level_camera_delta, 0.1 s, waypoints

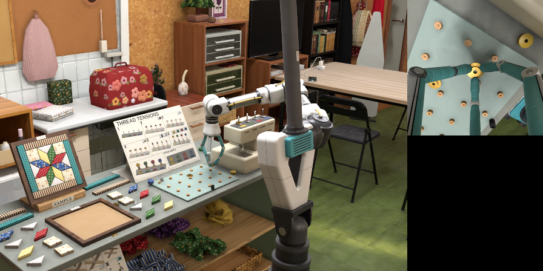R 46 891 2221, 0 100 0, 72 0 -69, 16, tips 0 -13 198, 14 7 198, -13 7 199. Base. Camera 1717, 0 32 95, 100 -1 0

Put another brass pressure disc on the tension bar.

R516435511501500500485t500507498i489493496m512493496 B500500500
